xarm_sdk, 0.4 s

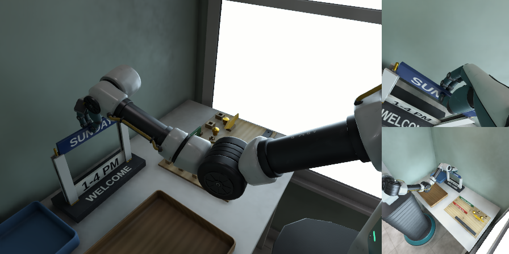R 687 -278 239, 15 -3 -99, 97 -17 16, 1, tips 16 40 123, 25 56 124, 7 56 125, -9 40 61, -20 38 54. Base. Camera 182 179 698, 32 -75 -58, -91 -41 3
arm.set_servo_cartesian([686.7, -278.3, 239.1, 171.0, 0.0, 80.3])
arm.set_gripper_position(12)
arm.move_thumb(15.7, 39.9, 123.0)
arm.move_index(24.9, 56.1, 124.3)
arm.move_middle(7.2, 56.4, 124.7)
arm.move_ring(-9.4, 40.1, 60.6)
arm.move_little(-20.3, 38.0, 54.3)
base.move(0.0, 0.0, 0.0)

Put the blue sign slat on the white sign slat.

arm.set_servo_cartesian([690.3, -278.5, 232.3, 176.2, 0.1, 80.3])
arm.set_gripper_position(0)
arm.move_thumb(21.0, 77.6, 100.1)
arm.move_index(19.6, 37.3, 115.3)
arm.move_middle(4.3, 35.5, 111.8)
arm.move_ring(-9.6, 40.3, 60.4)
arm.move_little(-19.8, 38.6, 54.0)
base.move(0.2, -0.1, 0.0)
